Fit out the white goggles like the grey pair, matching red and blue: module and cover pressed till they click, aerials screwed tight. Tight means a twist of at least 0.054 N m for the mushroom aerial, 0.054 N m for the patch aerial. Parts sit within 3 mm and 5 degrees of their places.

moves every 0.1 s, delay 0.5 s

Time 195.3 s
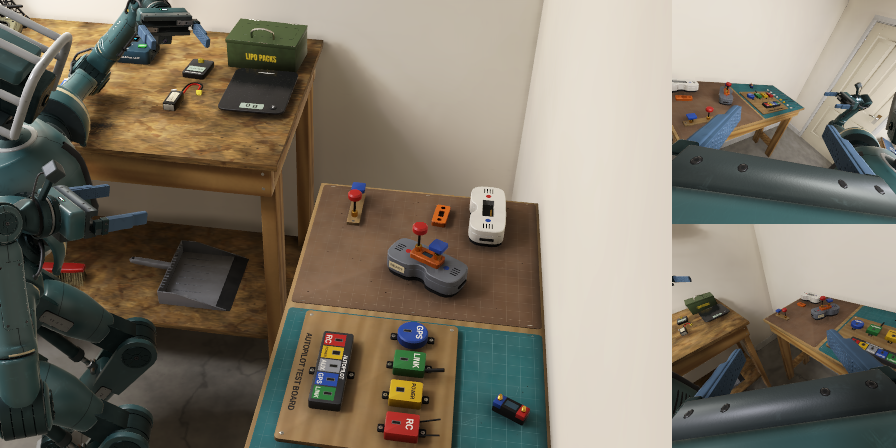C538 R414717542572529563568491427110e380768474 L421707672547506412414481452110e348760736

hold
R500498500 L500498500
R500494500e500494500 L500494500e500494500
R500487500e500488501 L500487500e500488500
R500481500e501482501 L500481500e501482500
R500477500e500476499 L500476500e500476500
R500474500e498473497 L500474500e498471501
R500476500e498475498 L500476500e498474501
R500479500e499479500 L500479500e499478500
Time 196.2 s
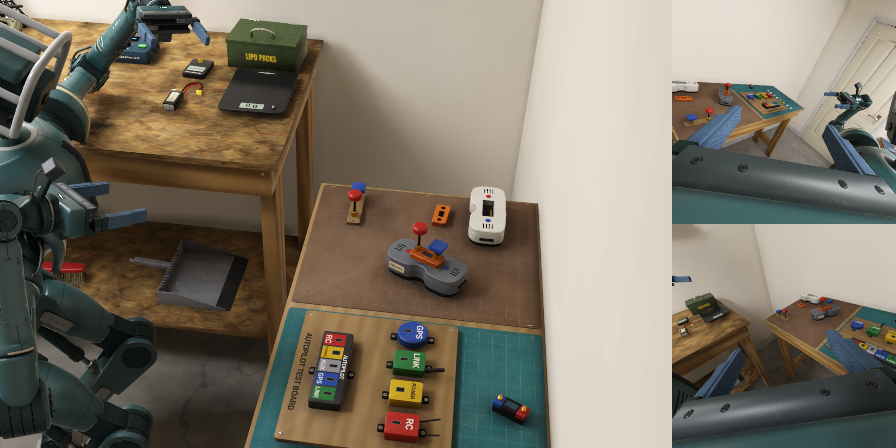C538 R414715542572529563568491427110e380767474 L421705672547506412414481452110e348759736

R500479500e500480501 L501480500e500480500
R500477500e501478500 L500478500e500478500
R500478500e500478500 L500477500e500478500
R500479500e500479500 L500478500e501479500
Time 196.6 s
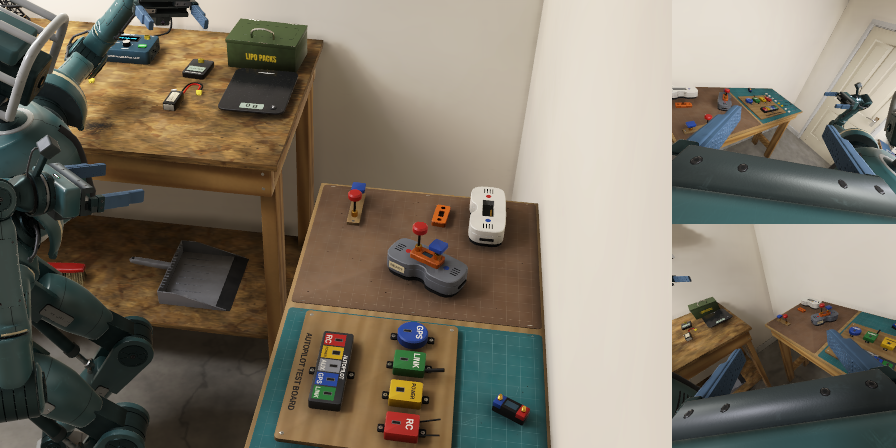C538 R414705542572529563567491427110e379757474 L421695672547506412414481452110e348749737

R500480500e501480500 L500480500e501480500
R500481500e501482500 L500482500e500482500
R500481500e500481500 L500481500e499480500
R500482500e500482501 L500481500e500482500
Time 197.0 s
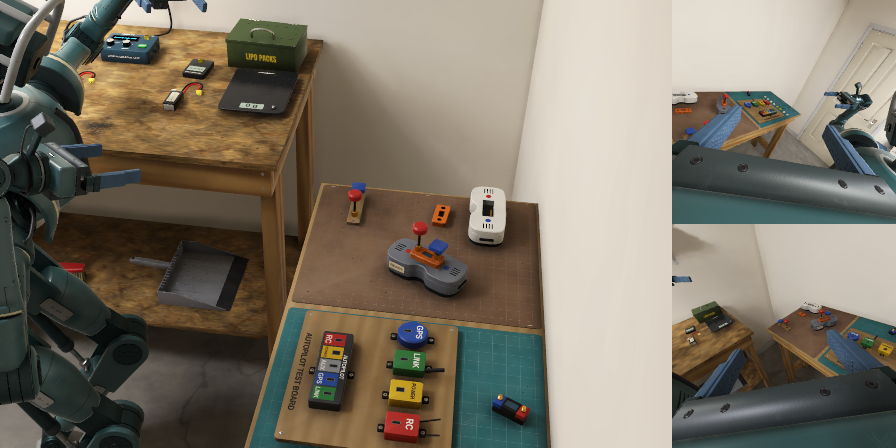C538 R414695542572529563568491427110e379747474 L421685672547506412414481452110e348739737

R500480500e500481500 L500480500e501481500
R500480500e500480500 L500480500e501481500
R500483500e501484501 L500483500e501484499
R500489500e502490503 L500489500e502491499
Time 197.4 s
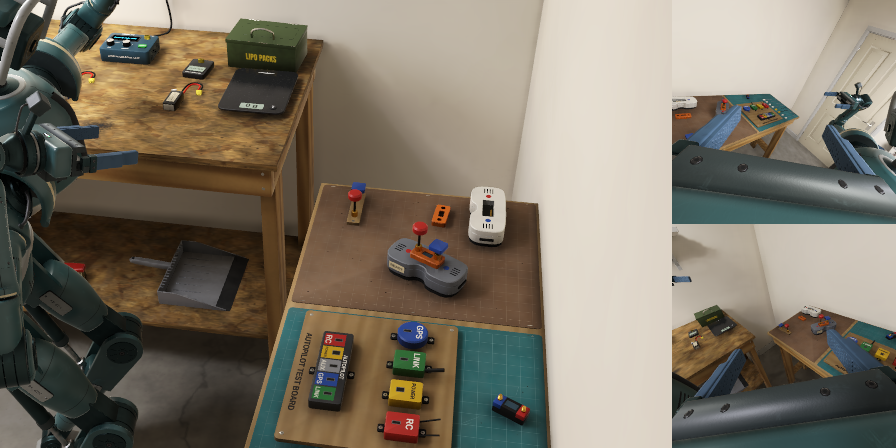C538 R414687542572529563568491427110e379738474 L421677672547506412414480452110e348730737

Re501498502
R500499500
hold
hold
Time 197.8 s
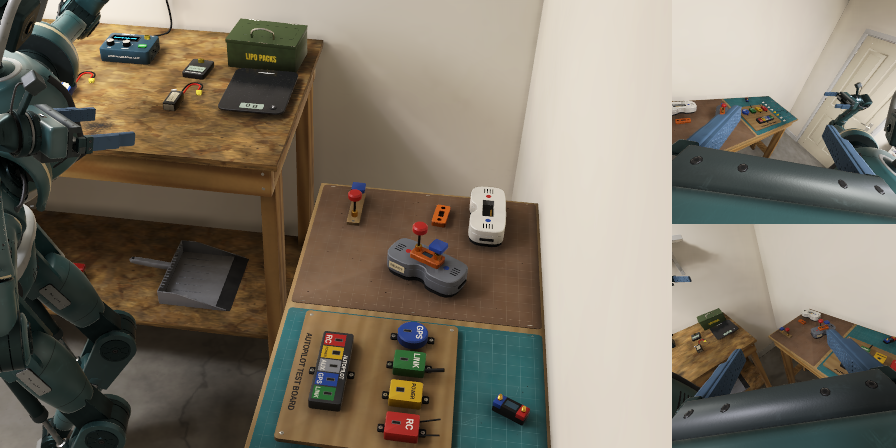C538 R414678542572529563568491427110e379730474 L421668672547506412414481452110e348722737

hold
L500499500
B504498495
B510495486
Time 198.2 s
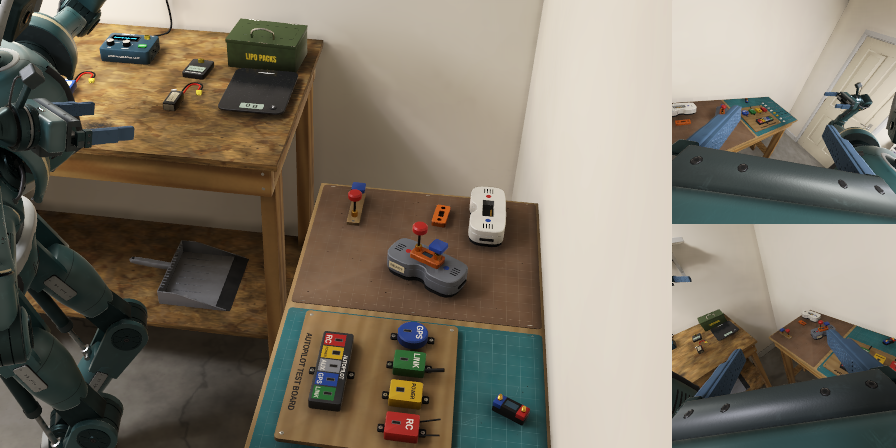C538 R414676542572529563567491427110e380728475 L421667672547506412414480452110e349720736

B518492474
B526489464
B533485455
B538481447
B543478439
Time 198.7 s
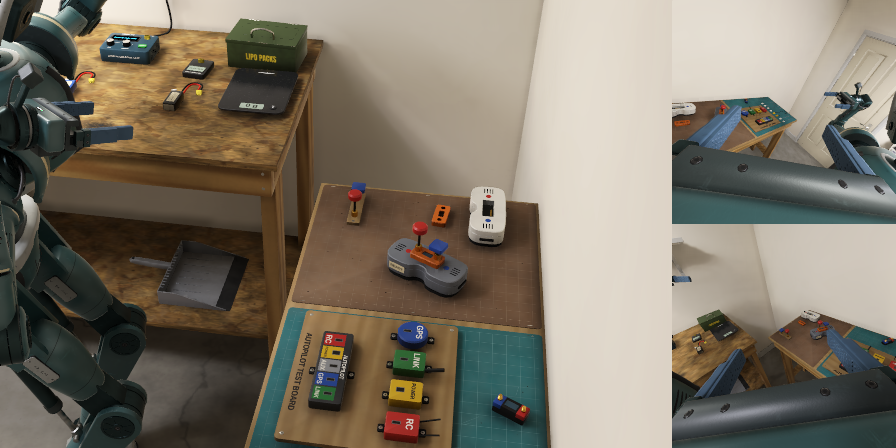C538 R414676541573529562567491426110e379728474 L422666671547506412414481453110e350720736

B548476432
B552474426
B554473423
B557471419
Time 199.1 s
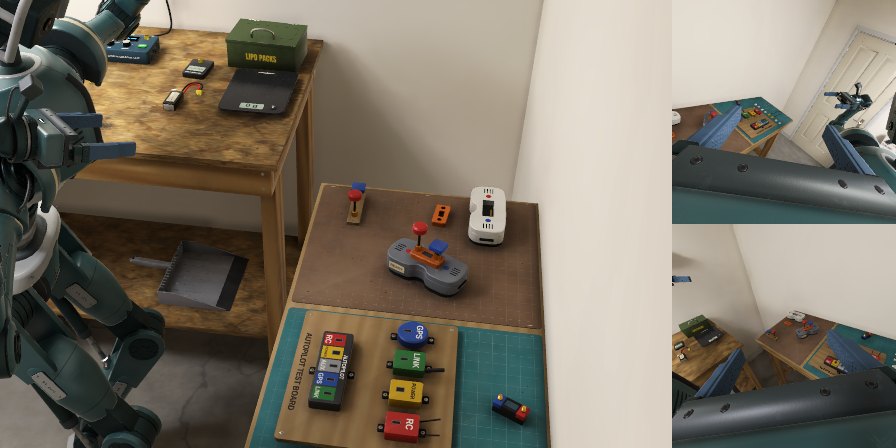C538 R419676529579529553558491419110e377727467 L442667657536506407409480463110e373720731

B557470419
B557470418
B556471419
B554473423
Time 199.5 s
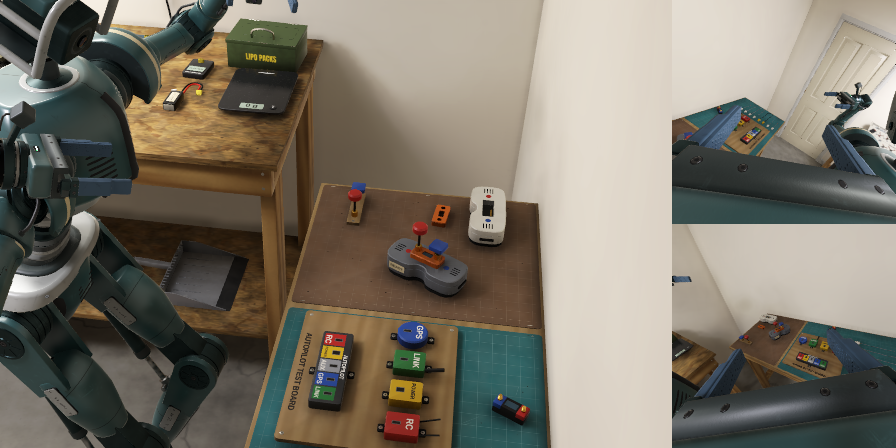C538 R424676506589529536540491409110e371727454 L473667626516506402403480483110e419720713

B551474427
B547476433
B543479439
B538482446
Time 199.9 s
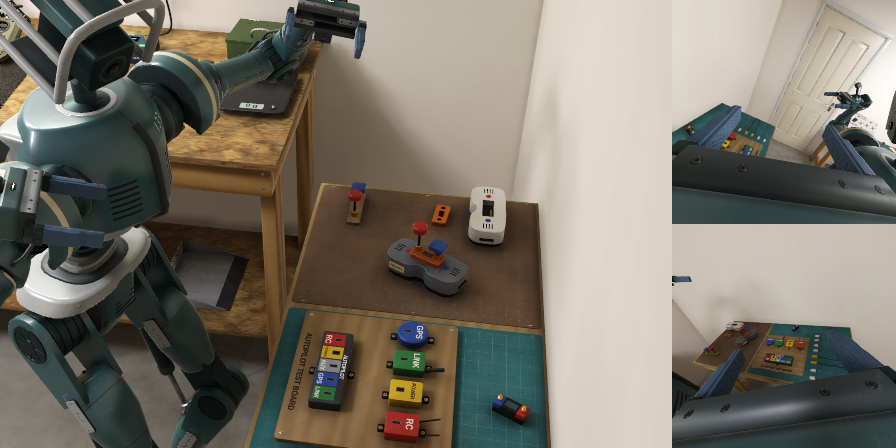C538 R424676477595529514517491402110e360727440 L500667582492506401402480507110e468720680

B532485456
B525488466
B517492476
B510496486
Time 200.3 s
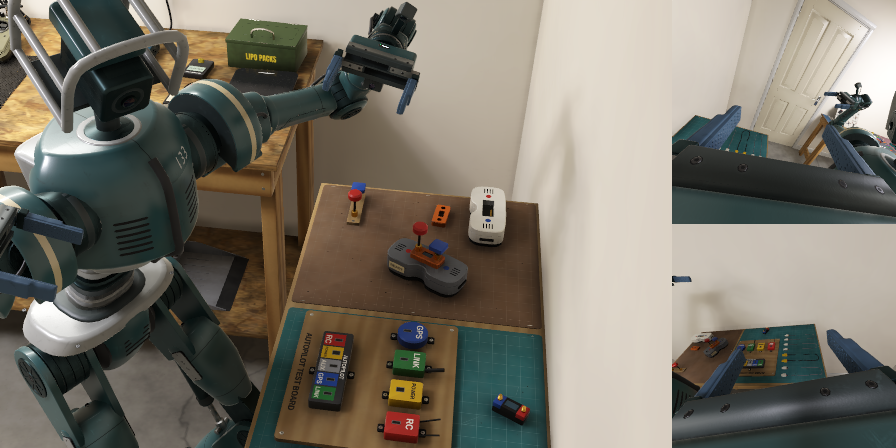C538 R418676453595529494496491400110e347727430 L514667539471506404406480527110e505720641

hold
hold
hold
hold
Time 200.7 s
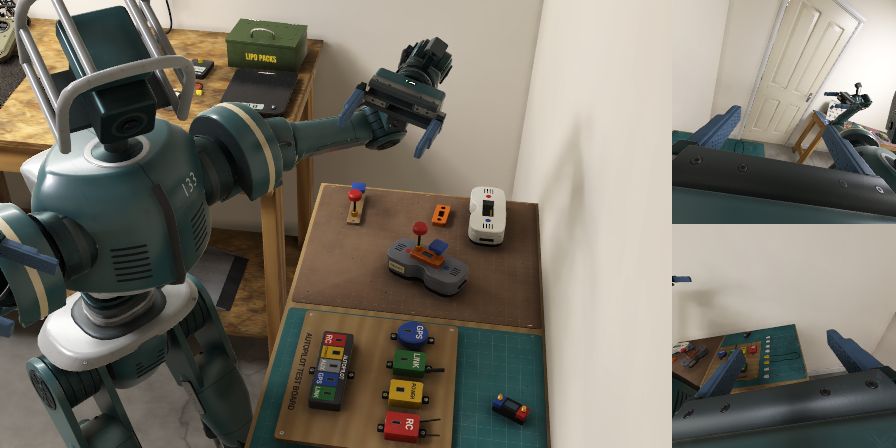C538 R412676439594529482484492402110e338727425 L518667513460506409410480538110e524720612

hold
hold
hold
hold
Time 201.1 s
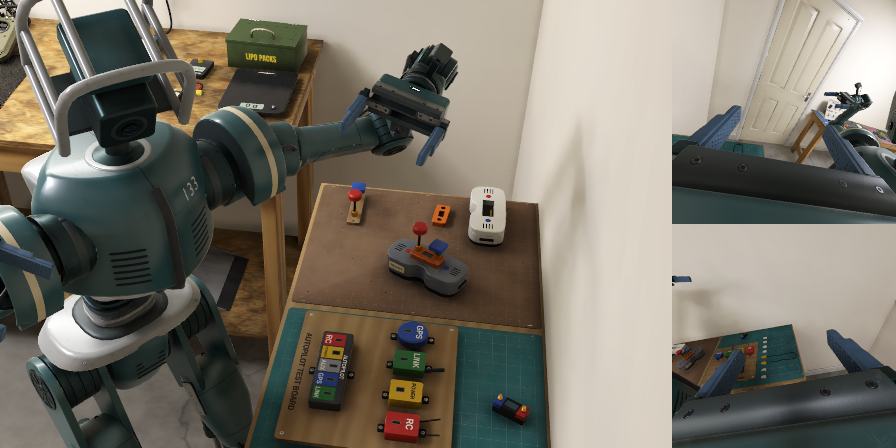C538 R411676438594529480482491402110e336727425 L519667510458506409410481540110e527720607

L502502498500500499500
L505506496500499496500
L509511493500498493500
L513516489501498491500e502502497
L516521485501497488500e503503495
L519527482501497485500e504503492
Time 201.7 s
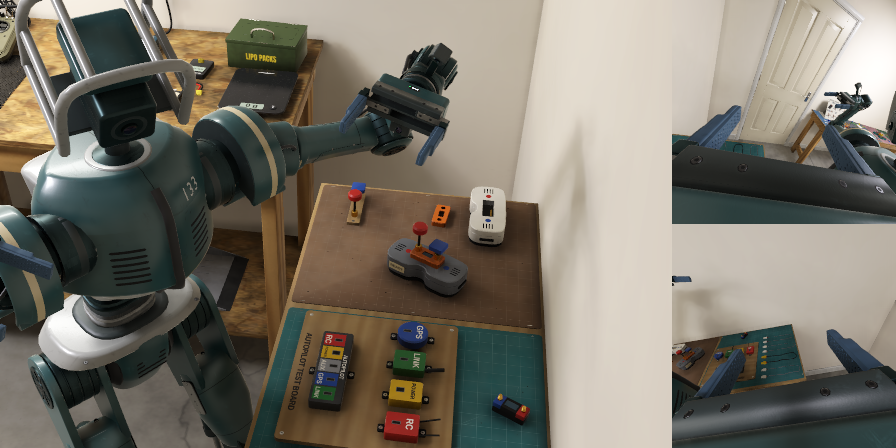C538 R411676438594529480482491402110e336727425 L519667510458506409410481540110e527720607

L522532481502497482500e504503492
L524538480504498478500
L525543478505499475500
L525549478506500473500e505501490
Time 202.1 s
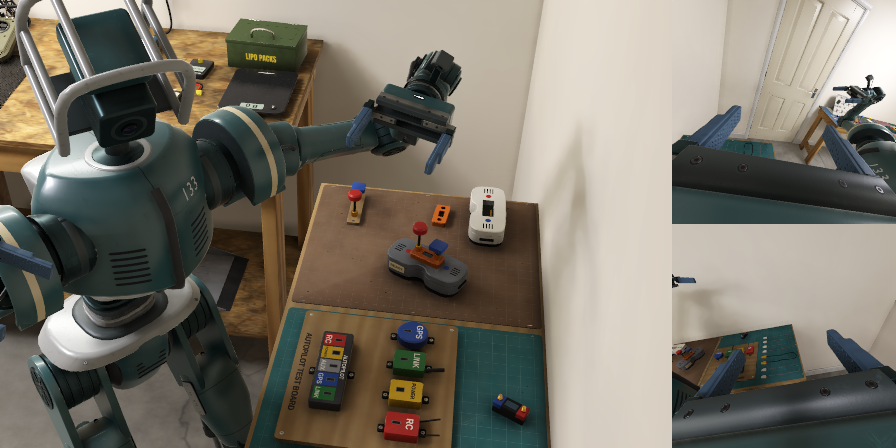C538 R411676438594529480482491402110e336727425 L522671507461510408408488538110e527720606

L526553479508502471500e505500491
L525556481510504469500e506498489
L525559483511507467500e506500488
L524560486513509467500e506500488
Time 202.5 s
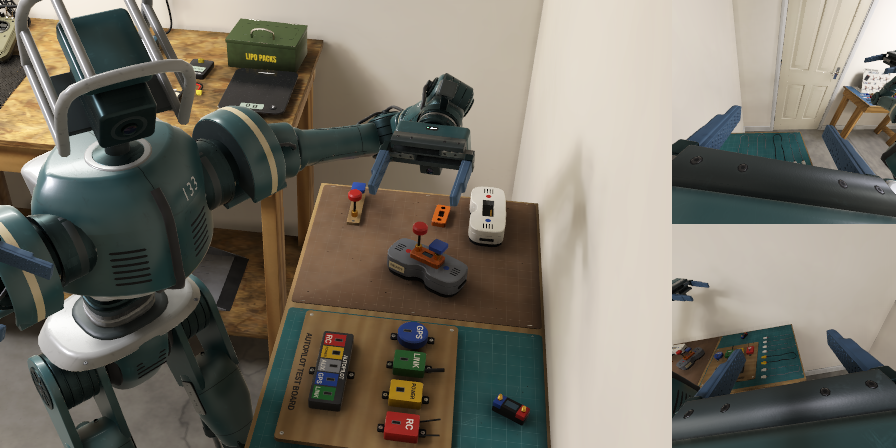C538 R411676438594529480482491402110e336727425 L531684499469523408407512534110e529722603

L523561490515512466500e506499487
L522561494516515466500e506498487
L522558498517516467500e505498489
L522555502519518468500e505498489
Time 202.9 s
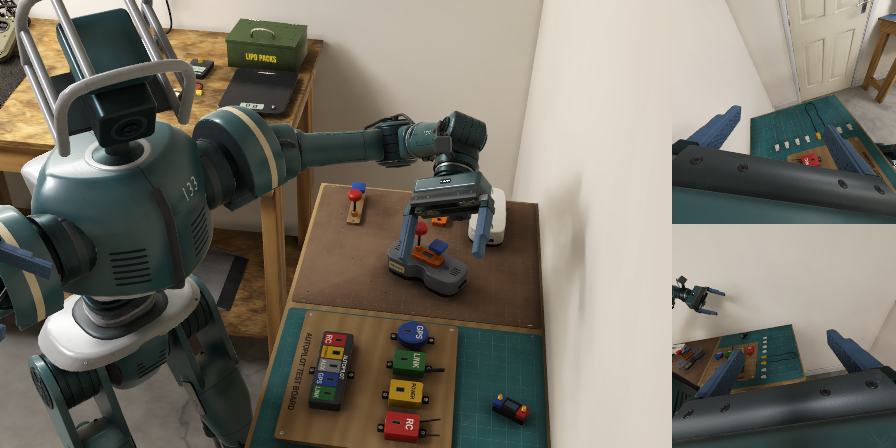C538 R411676438594529480482491402110e336727425 L542707490480544413421545541110e531722598

L521550505519519469500e505496488
L521545507519520471500e505495488
L520539509519520474500e504496490
L520533511519519476500e504495490
